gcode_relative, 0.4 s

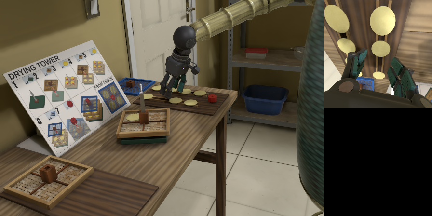R 765 -242 63, 34 -2 -94, 4 100 -1, 66. Camera 1 714 560, 59 -69 -43, -78 -63 -7

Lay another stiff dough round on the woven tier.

G91 G1 X-0.1 Y-0.5 Z-2.4
